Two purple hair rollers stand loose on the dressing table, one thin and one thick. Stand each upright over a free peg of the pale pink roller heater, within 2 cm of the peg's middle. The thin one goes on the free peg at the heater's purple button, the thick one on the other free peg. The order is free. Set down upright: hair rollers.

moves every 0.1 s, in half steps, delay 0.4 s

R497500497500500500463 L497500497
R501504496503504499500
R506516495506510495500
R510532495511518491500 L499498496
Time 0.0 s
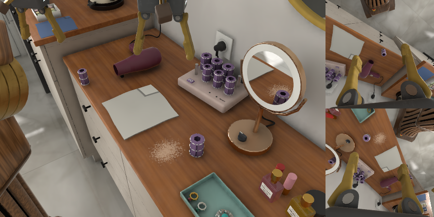C543 R498576378499600498402500522100e434482357 L410590428500600500402500522100e335523417

R515548492517526486500
R519560492520532483500
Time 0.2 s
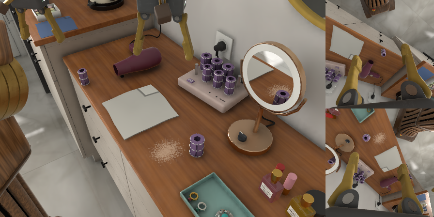C543 R498576378499600498402499522093e434482357 L410590428500600500402500522100e335523417

R522566490523536482500
R522568490523538480500
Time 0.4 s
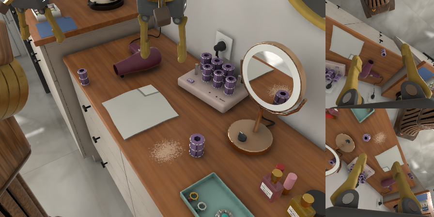C543 R498577378500600500403500524063e435482357 L410590428500600500402500522100e335523417

R522570490525540481500
R523570488525540481500
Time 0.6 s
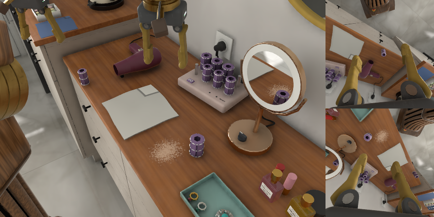C543 R499581378504600505405502532063e436481357 L410590428500600500402500522100e335523417

R526570485525542481500
R526572483523540480500
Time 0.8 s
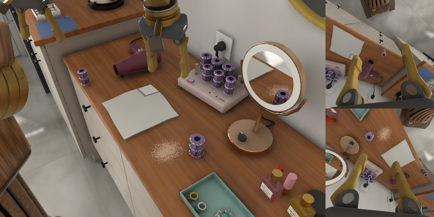C543 R501586378508599509408504539063e439481356 L410590428500600500402500522100e335523417

R524574483521540481500e701562390
R526576483521538481500e695598407
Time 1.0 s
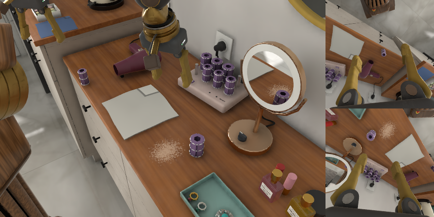C543 R503593378516597515414506551063e444481353 L410590428500600500402500522100e335523417

R530578486523538480500e664618454
R535584488524538478500e636626495
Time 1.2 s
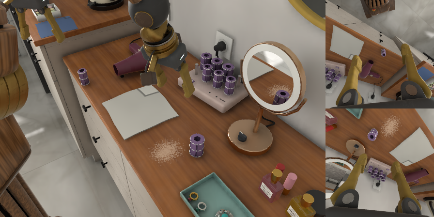C543 R505599377523595520421506561063e454480347 L410590428500600500402500522100e335523417

R540590486526540479500e611630527
R542588482523536480500e590624541
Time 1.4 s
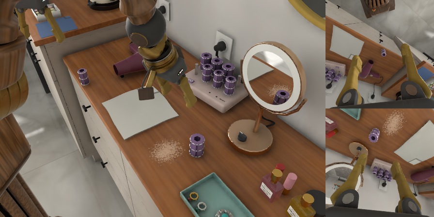C543 R506604376528593522427506568063e471483334 L410590428500600500402500522100e335523417

R540578479518528485500
R533560481512518489500
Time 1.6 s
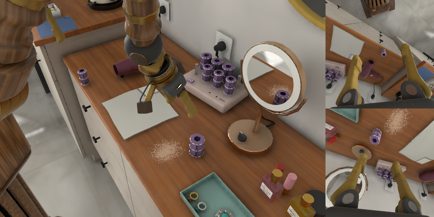C543 R509612375537590524436505577063e486491325 L410590428500600500402500522100e335523417

R524540485507510492500
R514522488
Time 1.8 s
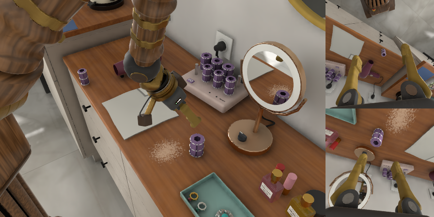C543 R512619374544586525446503584063e496501324 L410590428500600500402500522100e335523417

R509510490503502497500
R505504491
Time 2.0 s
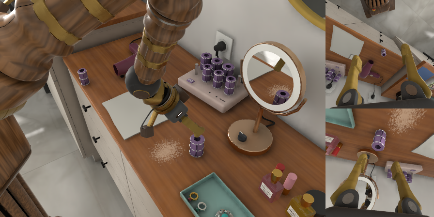C543 R515626373550583526452501588063e502510325 L410590428500600500402500522100e335523417

hold
R502500492500500500500
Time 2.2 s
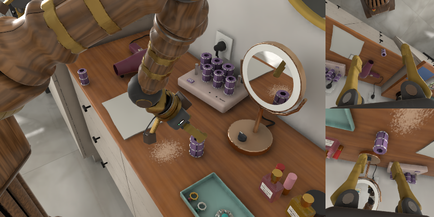C543 R517629372552581526455501589063e505516325 L410590428500600500402500522100e335523417

R502498494
hold
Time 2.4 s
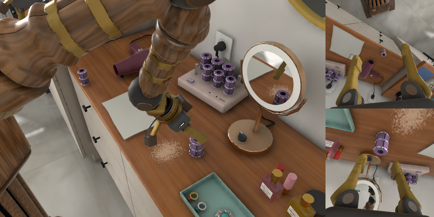C543 R517630372553581526455500590063e506518325 L410590428500600500402500522100e335523417

hold
L499498496
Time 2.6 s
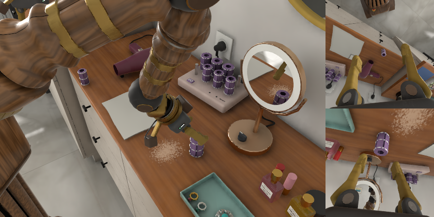C543 R518631372553581526456500590063e506518325 L410590428500600500402500522100e335523417

hold
R501496492
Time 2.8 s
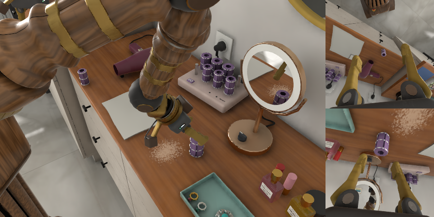C543 R518631372553581526456500590063e506518325 L410590428500600500402500522100e335523417

R501496490
hold
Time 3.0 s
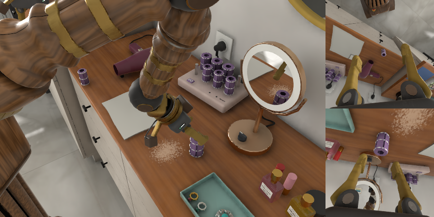C543 R518631372552581526456500590063e506518325 L410590428500600500402500522100e335523417

R503496490
R502496492
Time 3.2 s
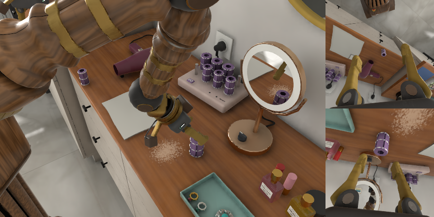C543 R518631372552581526456500590063e506518325 L410590428500600500402500522100e335523417

hold
hold
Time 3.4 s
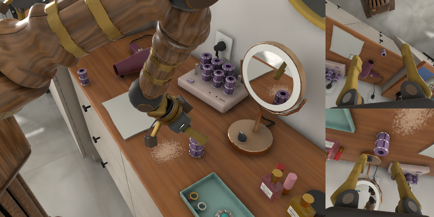C543 R517630372552581526456500590063e506518325 L410590428500600500402500522100e335523417

R508514496500500500492
R515532500
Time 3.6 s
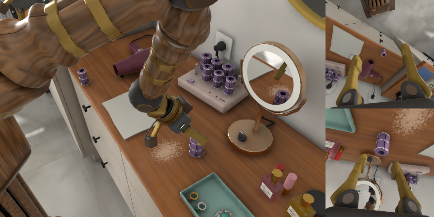C543 R518630372552581526456500590063e506518325 L410590428500600500402500522100e335523417

R518548502
R520550502
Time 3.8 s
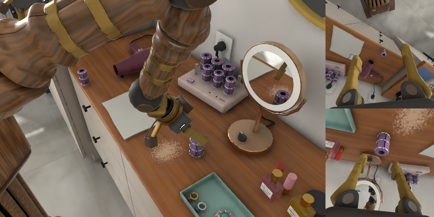C543 R518630372552581526456500590063e506518325 L410590428500600500402500522100e335523417

R515538499
R511524497
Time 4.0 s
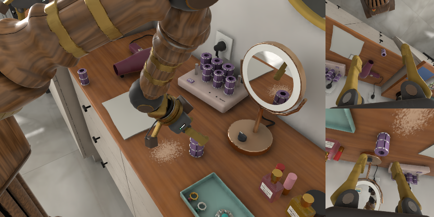C543 R518631372552581526456500590059e506518325 L410590428500600500402500522100e335523417

hold
hold
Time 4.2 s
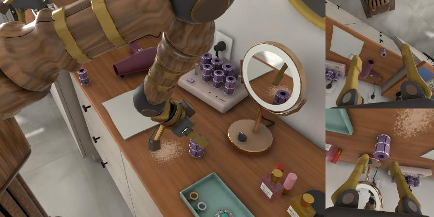C543 R520636373552581526456500590055e508522325 L410590428500600500402500522100e335523417

hold
R502496494501500498460
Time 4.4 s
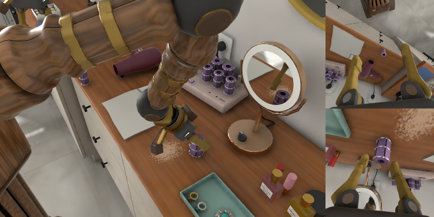C543 R521639373552581526456500590055e510526325 L410590428500600500402500522100e335523417

R502496494501500498460
R502498494500500500460
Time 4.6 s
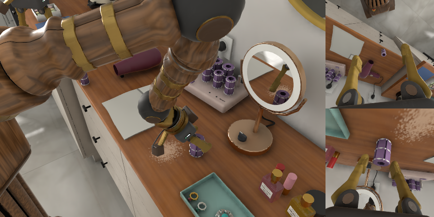C543 R521640373552581526456500590055e510528325 L410590428500600500402500522100e335523417

R500498494500500500462
hold
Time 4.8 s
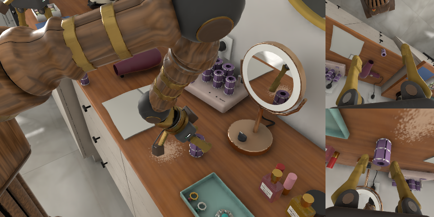C543 R521640373552581526456500590055e510528325 L410590428500600500402500522100e335523417

hold
hold
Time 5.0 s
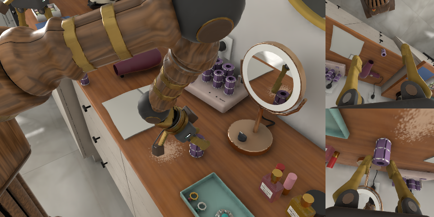C543 R521640373553581526456500590037e510528325 L410590428500600500402500522100e335523417

hold
hold
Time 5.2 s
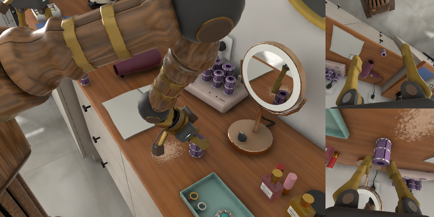C543 R521640373553581526456500590037e510528325 L410590428500600500402500522100e335523417

R501476496e492486518
R502452501500502500500e483460520
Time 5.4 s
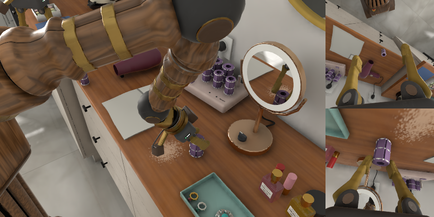C543 R521640373553581526456500590037e510528325 L410590428500600500402500522100e335523417

R502414507e465422525
R501388515498504499500e448394532
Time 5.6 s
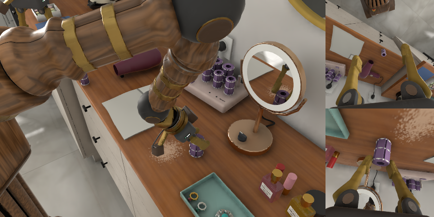C543 R521640373553581526456500590037e510528325 L410590428500600500402500522100e335523417

R502376534498508499500
R501380555500512500500
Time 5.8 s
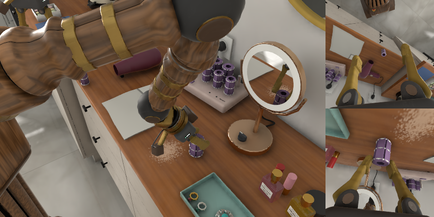C543 R521639373552581526456500590037e510528325 L410590428500600500402500522100e335523417

R500402584501514498500
R499426609501516498500e429452624
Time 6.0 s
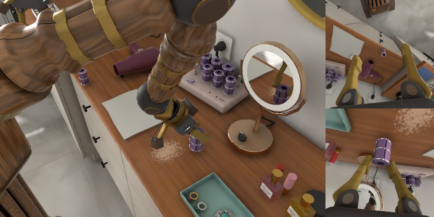C543 R521635374552581526456500590037e508523325 L410590428500600500402500522100e335523417

R500456626500518500500
R504478633500518500500
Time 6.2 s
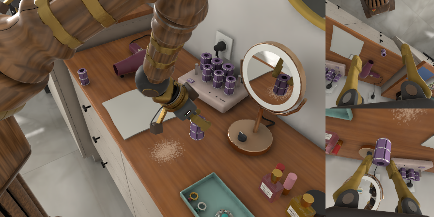C543 R521623377553581524458500591037e503513326 L410590428500600500402500522100e335523417

R516492635502520501500
R534496630502520501500e464554631
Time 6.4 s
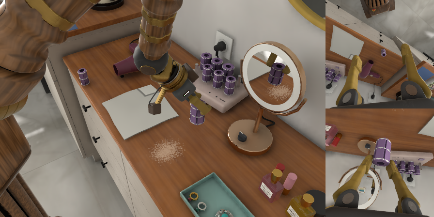C543 R521615384554581522462500593037e497504330 L410590428500600500402500522100e335523417

R559498617502522501500e487574607
R584498600502524501500
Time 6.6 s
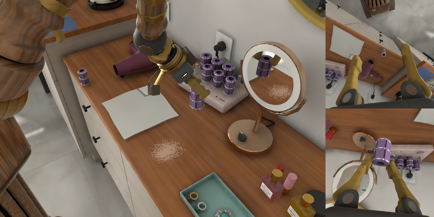C543 R522611395556581519467501594037e492501339 L410590428500600500402500522100e335523417

R606498582502524501500
R619498567503524499500
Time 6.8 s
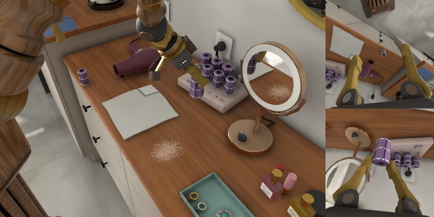C543 R523611406557581515473501596037e487501350 L410590428500600500402500522100e335523417

R623498556503520499500
R616500545501516498500
